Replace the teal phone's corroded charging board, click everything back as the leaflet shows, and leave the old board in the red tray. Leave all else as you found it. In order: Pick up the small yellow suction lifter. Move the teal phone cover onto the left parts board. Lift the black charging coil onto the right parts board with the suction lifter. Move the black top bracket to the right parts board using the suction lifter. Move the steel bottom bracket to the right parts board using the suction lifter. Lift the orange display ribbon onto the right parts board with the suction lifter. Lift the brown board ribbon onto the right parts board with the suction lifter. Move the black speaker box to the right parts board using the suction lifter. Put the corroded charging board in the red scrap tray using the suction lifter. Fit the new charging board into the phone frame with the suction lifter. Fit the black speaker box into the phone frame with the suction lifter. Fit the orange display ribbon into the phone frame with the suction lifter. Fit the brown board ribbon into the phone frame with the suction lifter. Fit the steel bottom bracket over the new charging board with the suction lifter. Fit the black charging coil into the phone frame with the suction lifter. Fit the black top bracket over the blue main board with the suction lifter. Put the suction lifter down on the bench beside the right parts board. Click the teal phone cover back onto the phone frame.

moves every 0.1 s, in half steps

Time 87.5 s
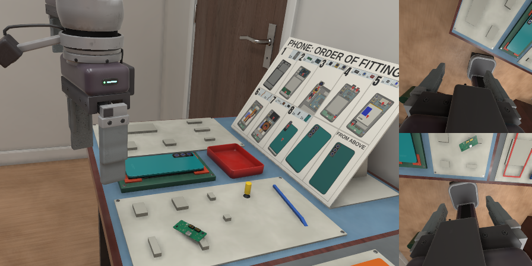C522 R472551347500600499558500419094e460428328 L432536442500600500558500419094e407426405

R499498498 L499498498
hold
Re498502496 L499496498e498502496
Re495504491 Le496506493
Re494504488 Le495510491
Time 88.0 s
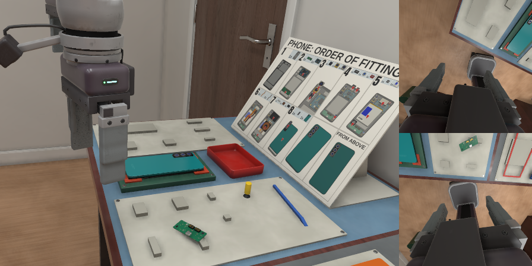C522 R472551347500600499558500419094e459428327 L432536442500600500558500419094e406426404

R501496497e490506485 Le494512488
Re488508481 Le491514487
Re487510479 Le491518487
Re487512479 Le490518485
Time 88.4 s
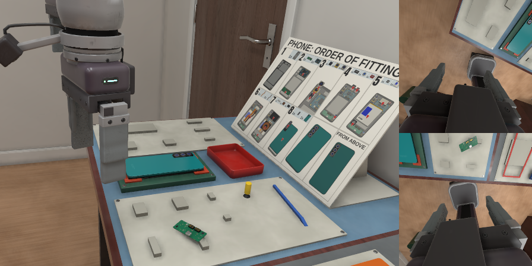C522 R473551347500600499558500419094e457430323 L431536442501600500558500419094e404429402

Re487514479 Le491520487
R499498498e487514479 Le491520487
Re487514479 Le492520488
Re488514481 Le492520488
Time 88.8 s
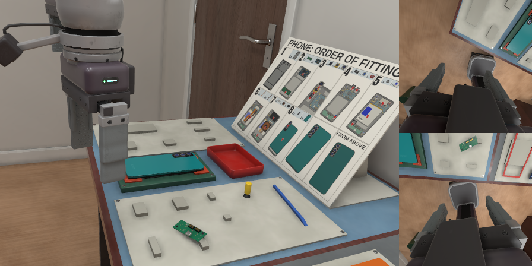C522 R473551347500600500558500419094e454433318 L431536442501600500558500419094e402434398

R499500498e489516483 Le492520488
Re489516483 Le495520489
Re489516483 L502498499e495520489
Re489516483 Le495522489
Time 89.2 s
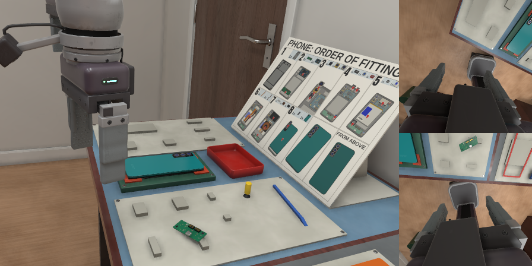C522 R472551347500600499558500419094e451436314 L432536442501600500558500419094e401438396

R499500498e489518483 L499500498e493522490
Re490516485 Le494518492
R499500498e495510491 Le497512495
hold
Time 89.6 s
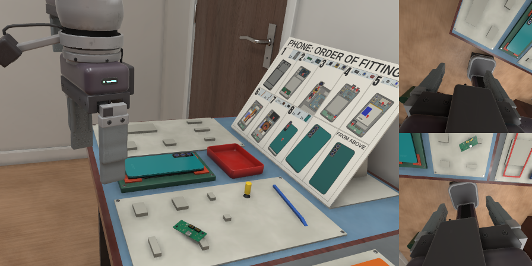C522 R472551347500600499558500419094e449439311 L432536442501600500558500419094e399442394

hold
hold
B502504498
B508512492
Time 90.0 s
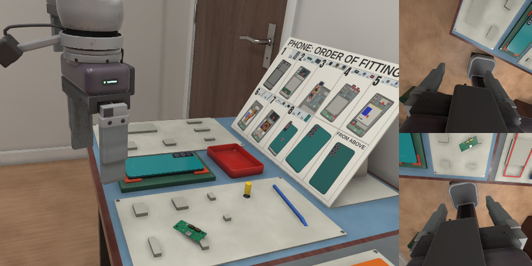C522 R473551347499600500558500419094e449439311 L432535443500600501558500419094e399442395

B515522486
B521532480
B526540474
B530546470
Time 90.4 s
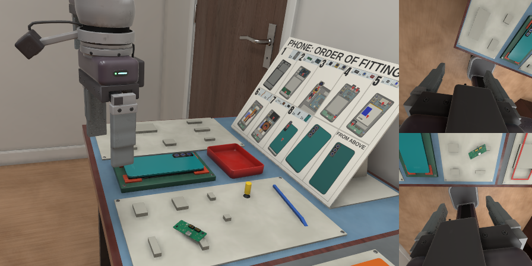C522 R474551358499600500553500415094e448439324 L439536455500600500553500415094e404442410

B534550468
B535552466
B534552466
B533549468
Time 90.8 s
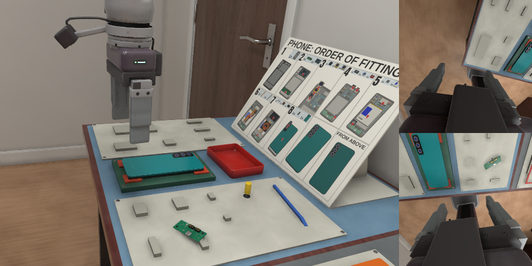C522 R478551379499600499543500410094e449439345 L455536480500600500543500410094e413442435

B530544472
B524537476
L498496492 B518528482
B512518488
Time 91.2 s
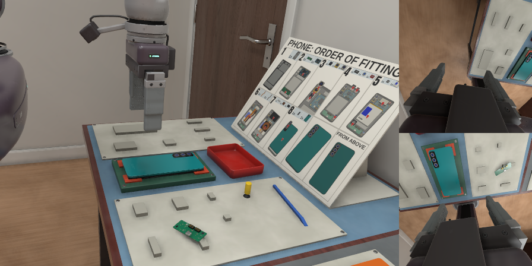C522 R482551391499600499538499407094e451439360 L465536493500600500538500407094e422442452

B505508495
hold
hold
hold
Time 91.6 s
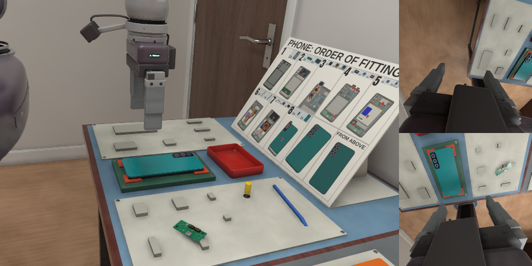C522 R482551391499600500537500407094e451439362 L466535493501600500537500407094e423441455

hold
R522508500500500500460 L506510477
R547518496500500500460 L510518445
R568528492500500500466 L516526420
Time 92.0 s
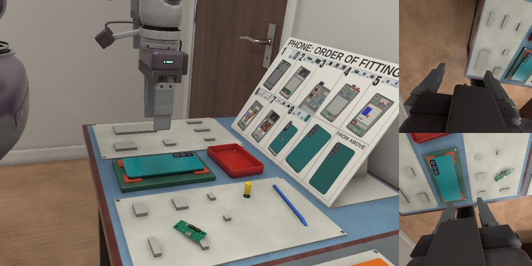C522 R489554391499600499537500407054e455441364 L468539486500600500537500407094e424441453

R580534493 L520532407
R584536493 L521536404
R585536495501500497500 L519536405
R585538495 L518536403
